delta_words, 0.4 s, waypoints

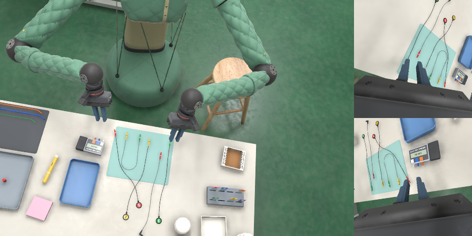R -113 1361 595, 18 85 -50, -95 28 15, 20. L 197 1368 525, -20 86 -47, -95 -28 -12, 19. Camera 1465, 14 90 41, 99 -15 0

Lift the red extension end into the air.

R right 61 down 66 near 30 tipaway 3 ccw 18 tipleft 16 L left 48 down 61 near 54 tipaway 1 cw 15 tipright 17
